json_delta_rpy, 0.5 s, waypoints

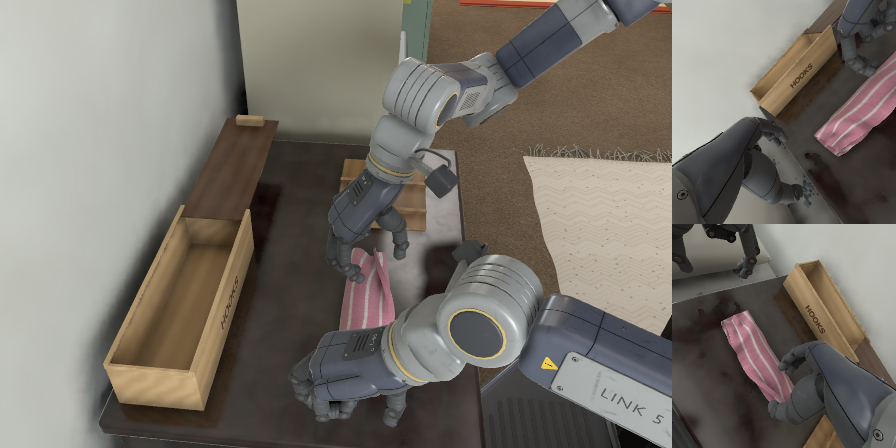R 443 73 76, -28 -12 -95, 88 37 -30, 46, tips 15 16 125, 24 77 125, 7 77 125, -10 40 66, -22 39 60. L 459 292 75, 0 0 -100, -97 25 0, 68, tips 15 -6 125, 24 -88 125, 6 -88 126, -10 -40 66, -22 -39 59. Base. Camera 443 651 626, 7 -76 -64, -100 -10 0

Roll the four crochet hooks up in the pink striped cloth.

{"right": {"position": {"x": -17.8, "y": 14.9, "z": -24.1}, "rotation": {"roll": -1.6, "pitch": 4.5, "yaw": 0.7}, "thumb": {"thumb_x": 0.1, "thumb_y": 0.1, "thumb_z": 0.0}, "index": {"index_x": 0.5, "index_y": 0.3, "index_z": -0.3}, "middle": {"middle_x": 0.0, "middle_y": -0.2, "middle_z": 0.2}, "ring": {"ring_x": 0.0, "ring_y": 0.0, "ring_z": 0.2}, "little": {"little_x": 0.6, "little_y": 0.2, "little_z": -0.3}}, "left": {"position": {"x": 0.0, "y": -0.2, "z": 0.0}, "grip": 0.71, "thumb": {"thumb_x": 0.1, "thumb_y": 0.2, "thumb_z": 0.0}, "index": {"index_x": 0.0, "index_y": -0.2, "index_z": 0.0}, "middle": {"middle_x": 0.0, "middle_y": -0.2, "middle_z": 0.0}, "ring": {"ring_x": 0.0, "ring_y": 0.0, "ring_z": 0.1}, "little": {"little_x": 0.2, "little_y": 0.0, "little_z": 0.0}}}
